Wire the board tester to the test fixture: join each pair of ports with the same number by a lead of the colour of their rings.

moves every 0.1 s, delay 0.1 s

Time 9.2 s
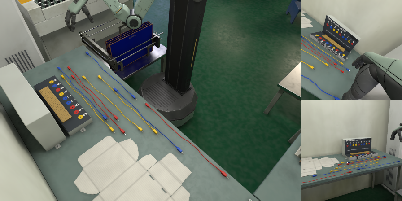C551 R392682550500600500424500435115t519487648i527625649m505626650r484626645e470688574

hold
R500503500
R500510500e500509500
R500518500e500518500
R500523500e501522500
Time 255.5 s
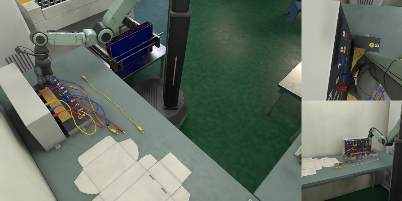C551 R351713445511549413477586546000t522542629i524567631m508552585r487548576e426681526

R490498491t504520489i505479486m500500496r500500497
R489499490t505522487i505476483m500500496r500501497
R489499489t506525484i506474481m500500496r500501497
R490499490t507528482i507472479m500500497r500501497
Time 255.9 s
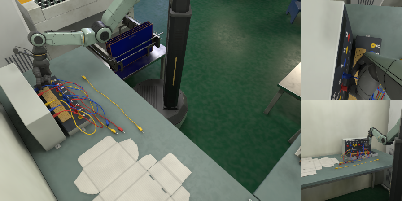C551 R349713444511549414478586546000t519542629i524567632m508552580r487549572e424679524

R490499489t507529481i507471477m500501498r500501497
R493499493r500501498
R499499498m500501499r500502499
R503499502
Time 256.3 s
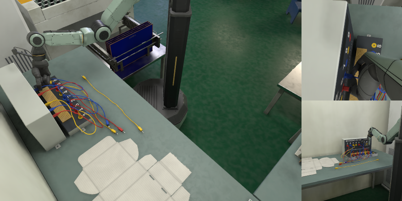C551 R348713443511549413478586546000t516544627i524568632m508553576r487550568e424678524

R505499504
R505499504t509527483i507472479r500500499
R505499504t508527482
Rt508528480i507471477
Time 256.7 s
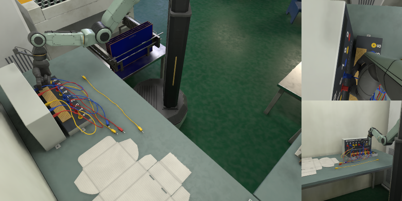C551 R349713443510549413477586546000t518543629i525567632m508554576r487552568e425680525

Rt508531479i507470476
hold
Ri506474480
hold
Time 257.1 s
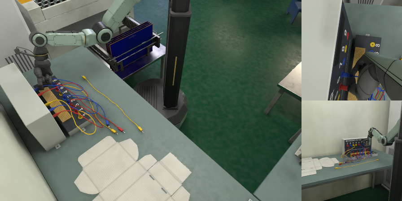C551 R351714444511549414477586546000t521546628i525562630m508554576r487551567e426681525

hold
hold
R498497501t506526483i506476483m500500501r500500501
R497497500t504512493i502491492m500498504r500498506
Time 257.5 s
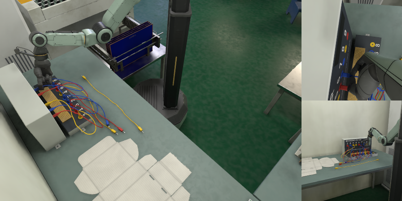C551 R351714444511549414478586546000t520546629i525563630m508554576r487551567e426681525

Rt502496499i499509499m500500507r500497509
R496497499t502488502i498516501m500501509r500500508
Rt501485502i496516501m500500507r500499507
R498500500t500487502i497511501m500499506
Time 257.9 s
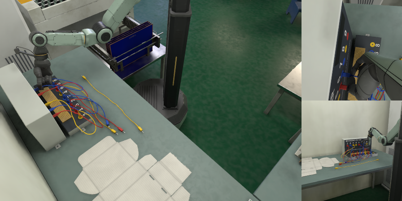C551 R350713444510549413477586546002t522542628i525571629m508553583r487549575e425680525

R501499503t500497499i499502500m500499504
R502495507t500502499i500498500
R502492511t500503499
R500489514501499502500
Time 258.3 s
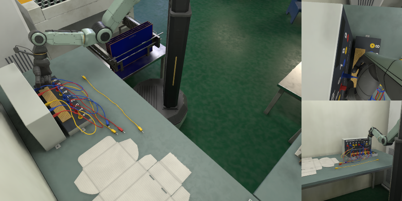C551 R350712445510549413477586546015t522532629i523580630m508552589r487548579e425681526

R501485517501497506500
R504482519501495510500
R507481518502493514500
R509481516502492518500
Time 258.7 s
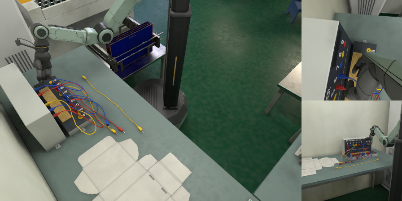C551 R350706452509551415468583546013t522534629i523579630m508552590r487548579e428685529

R511482514503490521500
R513483514504489523500
R514485515504489523500
R515488517505489522500
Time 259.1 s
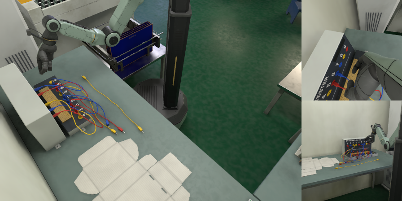C551 R355698459504558418438566543013t522534629i523579630m508552590r487548579e436693533

R517491519508490521500
R519494520510490521500
R520497522512489520500
R521500524514490518500
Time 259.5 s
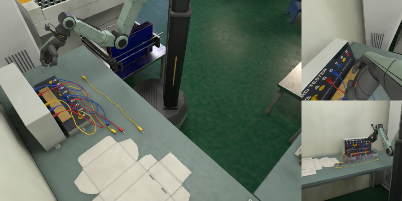C551 R362694468496567426414536537013t522534629i523579630m508552590r487548579e448702539

R521500523516490517500
R521500523517490516500
R521501523518490515500
R521502522518490515500
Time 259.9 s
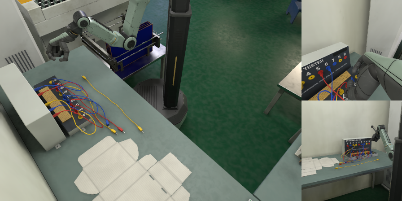C551 R371694479486581443404504528013t522534629i523579630m508552590r487548579e460708544

R518505520519490513500
R515508517520490511500
R512513513521490508500
R510518510522490506500
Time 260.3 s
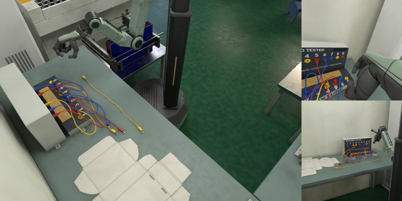C551 R379697489476591465403478510013t522534629i523579630m508552590r487548579e470712550

R507521507523489505500
R506523505523489504500
R506524504523490504500
R506524505523490504500
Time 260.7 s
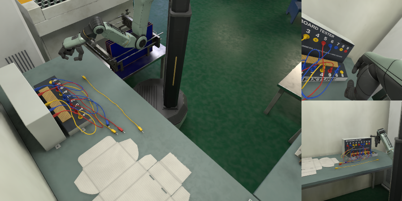C551 R382706494472596493406471485013t522534629i523579630m508552590r487548579e475713553

R506524505523490504500
R505523505523489504500
R506524505523489504500
R506524505523490504500
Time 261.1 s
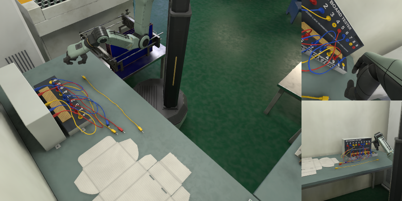C551 R384716498464591522412475460013t522534629i523579630m508552590r487548579e480714555

R506524505523490504500
R506525505523490504500
R505525504521491504500
R504525504518492503500
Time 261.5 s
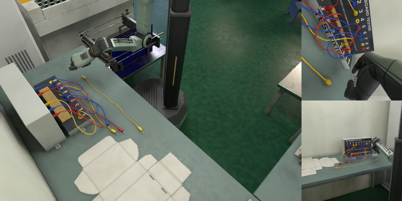C551 R386726501454576546421488440013t522534629i523579630m508552590r487548579e484714559

R503522503513494502500
R503519502509496501500
R502514501504497501500
R501509500
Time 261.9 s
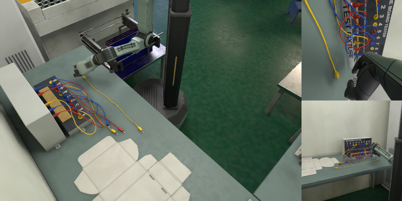C551 R387735503447563557427499432013t522534629i523579630m508552590r487548579e487715562

R500505501500500500500
hold
hold
hold
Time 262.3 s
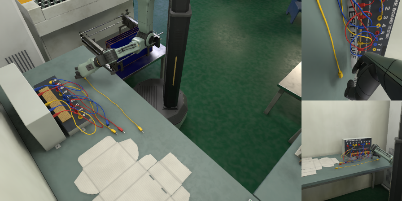C551 R387738503445562557428500431013t522534629i523579630m508552590r487548579e487715563

R500503500t500501500i500497500
R499508500t500500499i500498499
R499514501t501509496i502490496m500500497r500500498
R499519501t500501500i500499500m499500500r500500501
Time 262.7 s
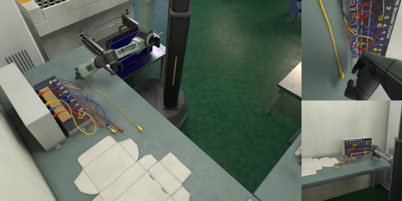C551 R387740503445562557428500431011t522535628i524576630m508552589r487548579e487715563

R499519501t500503500i500498500r500501500
R499516501t499498502i499504502m500500502r500500501
R499511501
R500506501
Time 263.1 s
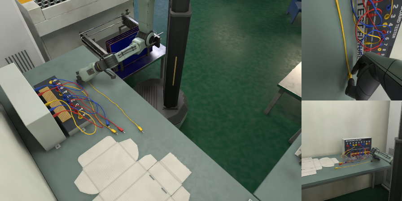C551 R387748503446562557428500431007t522538628i524575630m508552590r487549579e488715563

Rt500499500
R500501500
hold
hold
Rt500502500i500499500
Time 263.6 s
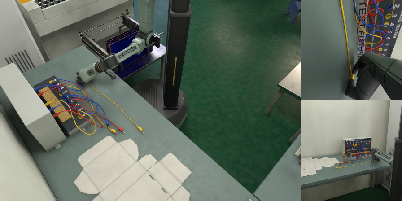C551 R387749503445562557428500431009t522537629i524576630m508552590r487548580e488715564

Rt500505500i500496500
hold
Ri500495500
Rt500502500i500495500
Ri500498500
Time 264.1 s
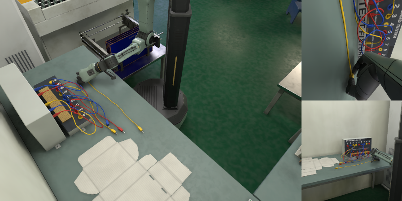C551 R387749503445562557428500431002t522541629i524572630m508552590r487548580e488715564

Rt501503498i501496498m500500499r500500499
Rt502514491i503486491m500500497r500500497
R500500500t503524485i505477484m500499496r500500496
Rt504526483i506475482m500500496r500500496
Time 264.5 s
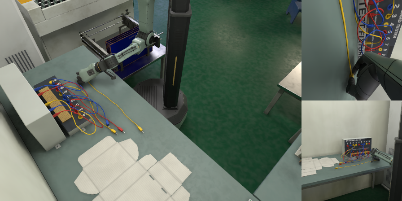C551 R387749503445562557428500431000t523542628i524570630m508552588r487548578e488715564

Rt504527483i506473482m500500496r500500497
Rt505527483m500500496r500500497
Ri506473481m500500496r500500497
Rt505528482i506473480m500500496r500501497
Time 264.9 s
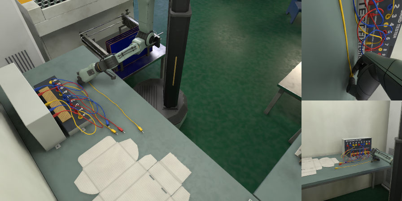C551 R387749503445562557428500431000t522543628i524569631m508552583r487548574e488715564

Rm500500496r500501497
R500500500
R499498500m500501497r500501497
R498495500
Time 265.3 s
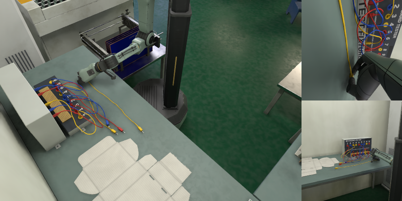C551 R387749503445562557428500431000t522543628i525569631m508552578r487549570e488715564

R496490500499500498500
R493485499497500497500m500501499r499502499
R488479498494500494500
R484476498491501491500
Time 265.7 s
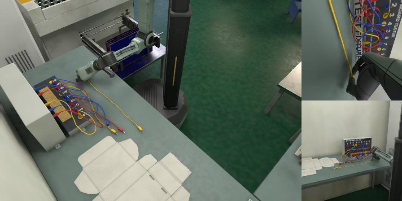C551 R385745503447564555428500431000t522543628i525569631m508553576r486551568e487715562

R479474498487501488500
R476473497483501485500
R474473496481501483500
R473474496481500483500
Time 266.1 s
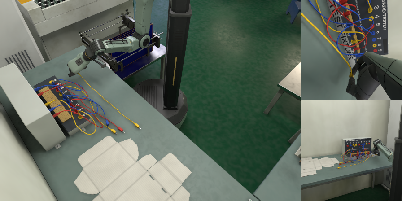C551 R377735501461582542427500432000t522543628i525569631m508554576r486552567e479714556

R471476496481500483500
R470478496481500483500
R470480496481501482500
R469482495480501482500
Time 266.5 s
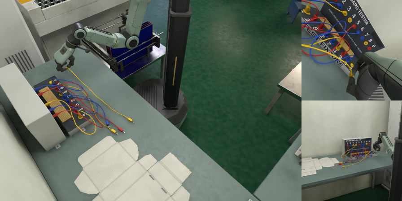C551 R366725499484597516427499432000t522543628i525569631m508554576r486552567e460709550

R470487493480500483500
R472493492480500483500
R475500490480501482500
R478506487481501483500
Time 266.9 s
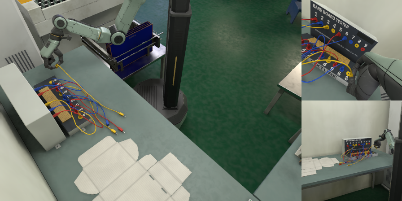C551 R354719495511598487426499432000t522543628i525569631m508554576r486552567e440701550

R481511486482501484500
R484515487483501486500
R487519488487501489500
R490521490490501492500
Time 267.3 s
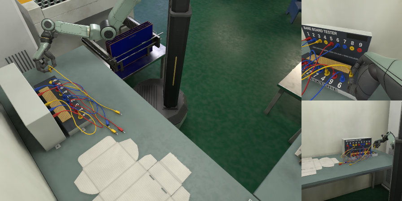C551 R346722488534586461426499433000t522543628i525569631m508554576r486552567e428693552

R493519492494501495500
R496517495497501498500
R499513497
R500508499
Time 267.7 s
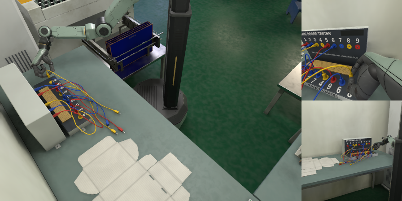C551 R342729484542578452425499433000t522543628i525569631m508554576r486552567e423689552

R500504499
hold
hold
hold
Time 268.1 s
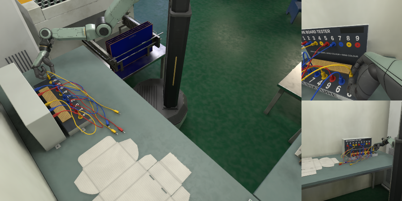C551 R342732484541578452425499434000t522543628i525569631m508554576r486552567e423689552

R500502501
R500505502t506527483i506473479
R500505501
R500504500
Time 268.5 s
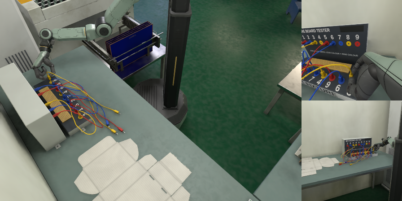C551 R342733484541578452425499434000t522543628i525569631m508554576r486552567e423689552

R500504500
R500505500
R500506500
R500507500
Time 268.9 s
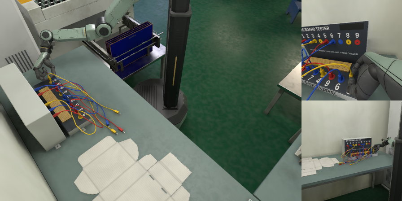C551 R342735484541578452425499434000t522543628i525569631m508554576r486552567e423689552

R500505500
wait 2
R500501500
hold
R500504500
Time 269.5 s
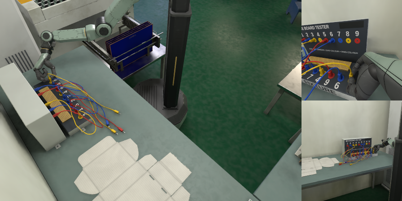C551 R342737484541578452425499434000t523543628i525569631m508554576r486552567e423689552

R500507500
R500506500
hold
hold
